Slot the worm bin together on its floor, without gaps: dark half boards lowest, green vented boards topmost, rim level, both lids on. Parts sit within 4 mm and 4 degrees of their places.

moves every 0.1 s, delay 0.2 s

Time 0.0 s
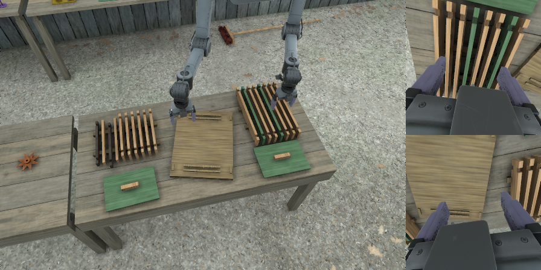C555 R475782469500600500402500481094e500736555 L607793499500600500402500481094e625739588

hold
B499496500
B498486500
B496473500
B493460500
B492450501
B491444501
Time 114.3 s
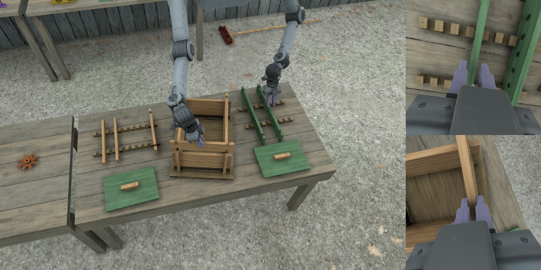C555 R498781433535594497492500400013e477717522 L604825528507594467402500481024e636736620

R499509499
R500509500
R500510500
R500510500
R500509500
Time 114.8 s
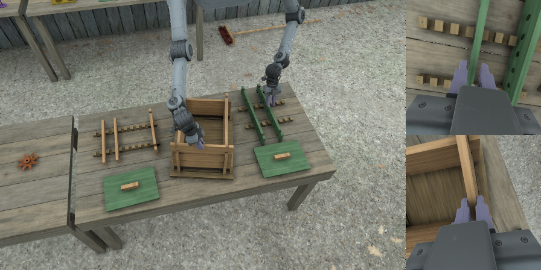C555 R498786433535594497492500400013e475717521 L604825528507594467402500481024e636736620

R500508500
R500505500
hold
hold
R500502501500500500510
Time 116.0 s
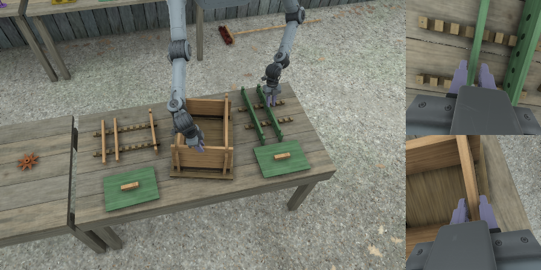C555 R498789433534594497492500400023e475716521 L604825528507594467402500481024e636736620

R493470506501504501500
R484482513502508502500
R476496520503512503500
R470506526503515503500
R468510527503517503500
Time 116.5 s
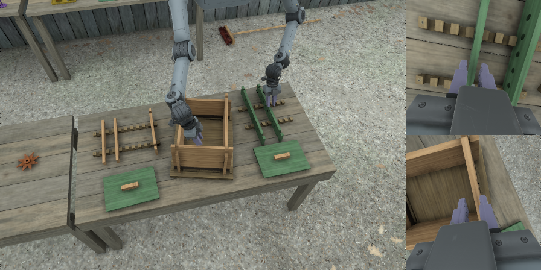C555 R493777437532595496483501401023e480724528 L604825528507594467402500481024e636736620

R467512527504517504500
R468512527504517504500
R468512527503517504500
R467513528504517504500
R467515528504517504500
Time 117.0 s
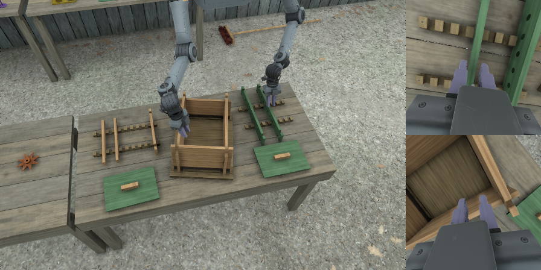C555 R476782452524597492453505412023e480736544 L604825528507594467402500481024e636736620

R467517527503517504500
R467520528503517504500
R467522528504517504500
R467525528504517504500
R467527527503517504500
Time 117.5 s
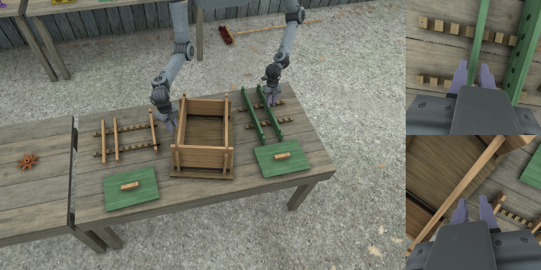C555 R458792468514599493426506432023e475744558 L604825528507594467402500481024e636736620

R468529528503516504500
R469531528503516504500
R469532526503516504500
R471532525503515503500
R473532523503514503500
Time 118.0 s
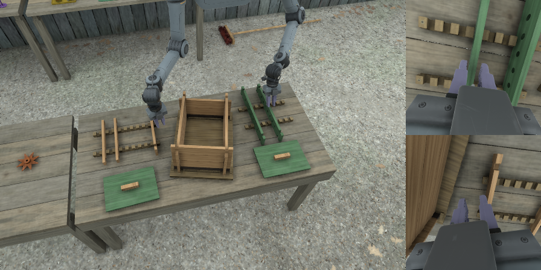C555 R440808483505600496409503459023e467748571 L604825528507594467402500481024e636736620

R477532520502512503500
R485527514501508502500
R492521508501505501500
R497511502
hold
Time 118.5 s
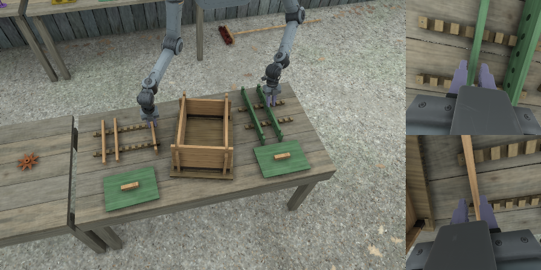C555 R429824494501600500402500480023e461748576 L603825528507594467402500481024e636736620

hold
hold
R500509500
R500518500
R500520500
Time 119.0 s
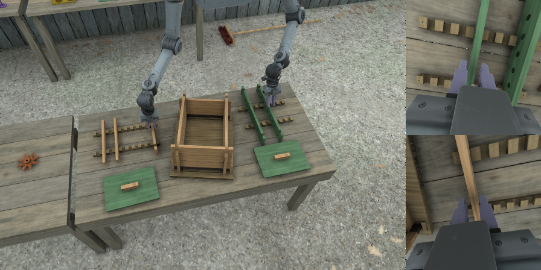C555 R428827494500600500402500481023e460748575 L604825528507594467402500481024e636736620

R500517500
R500510500
R500503500
hold
R500500500499500501476
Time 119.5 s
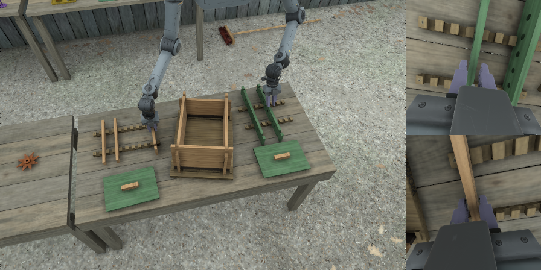C555 R428834494500600500402500481023e458748573 L604825528507594467402500481024e636736620

hold
R500501501500500500500
R500500500
hold
hold
R500498500 L500498500
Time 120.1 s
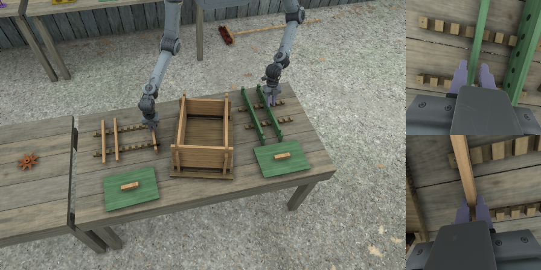C555 R428834494500600499402500481013e458748574 L604825528507594467402500481024e636736620

R500491500e502491499 L500491500e500491500
R500483500e502482498 L500483500e500482500
R500476498e500478499 L500477499e500478500
R500475499e500480501 L500476500e501479501
R500476500e501480501 L500477501e501480501
R500481501e500480499 L500482501e500480500
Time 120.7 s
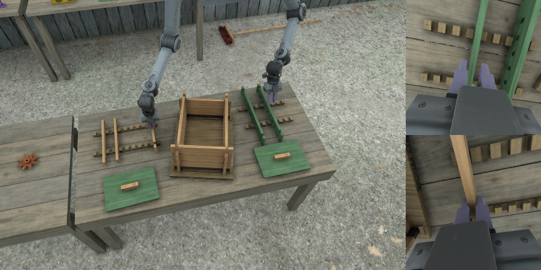C555 R428826494500600499402499481013e459739574 L603816528507594467402500481024e636727620

R500489501e499482498 L500490500e499484498
hold
hold
R500500500
hold
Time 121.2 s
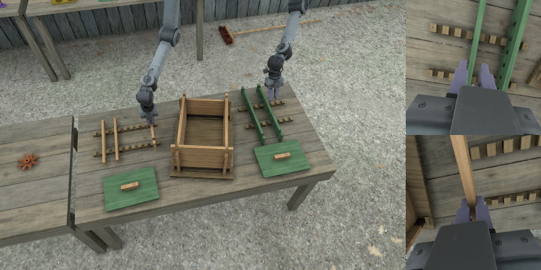C555 R428820494500600499402500481013e459733574 L604810528507594467402500481024e636721620

hold
R504489501500498500500 L500507500
R509478503500495500500 L500516500
R514466506500493500500 L499524500
R518457507500491500500 L499529499
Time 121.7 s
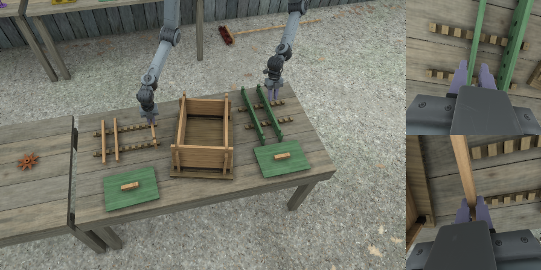C555 R430815495499600499403499478013e460733576 L604813528507594467402500480024e635721619

R519452507501490500500 L500525500
R521451508501490500500 L500517500499501500500
R524452509500489499500 L500509500
R528457511500487499500
R532463512501484500500
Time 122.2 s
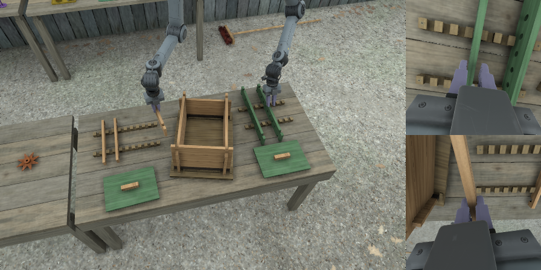C555 R441789499500600499408499460013e470735585 L603825528506594466402500481024e632724616

R536469513501482500500
R538479515500481500500
R538488515500481500500
R537494515501482499500
R538496514501482499500
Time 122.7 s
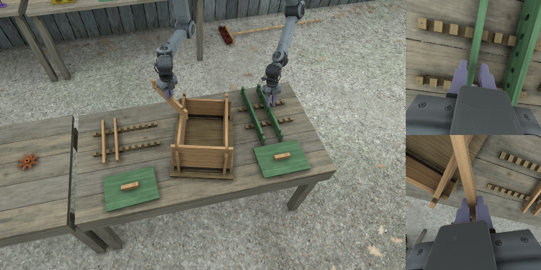C555 R461775506499600499427499432013e480734593 L603825528506594466402500481024e632724616

R538498514500482500500
R538498514500481500500
R537498514500482499500e496499515
R537498514500482499500
R536500515500482500500
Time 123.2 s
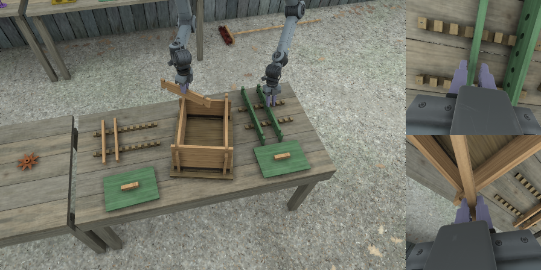C555 R482774514500600499455499411013e481733602 L603825528506594466402500481024e632724616

R537501514500482500500
R535505514500483500500
R532509512500484499500
R523513509501488499500
R513515505501493500500
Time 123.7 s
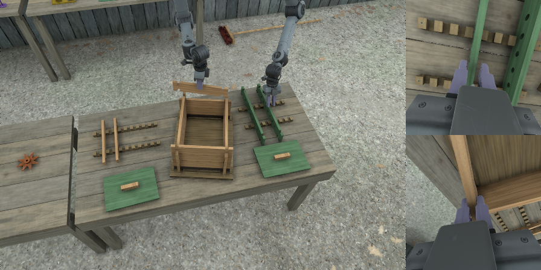C555 R501776521500600499486499401013e478733605 L603825528506594466402500481024e632724616

R506510502
hold
R500500500
hold
R500501500
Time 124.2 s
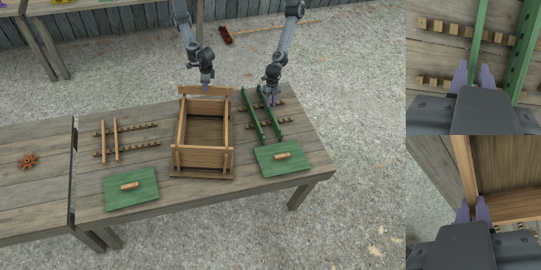C555 R505780522500600500492500400013e475733605 L603824528506594466402500481024e632724616

R500506500
R499511500499500499500
R499513500
R499512500500500500500
R500512500
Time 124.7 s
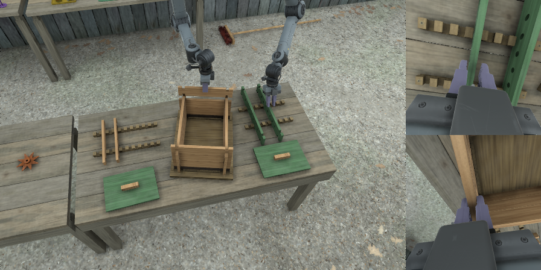C555 R505784522501600499492499400013e472733605 L603825528506594466402500481024e632724616

R501512499
R500512500
R500510500
R500506500
hold
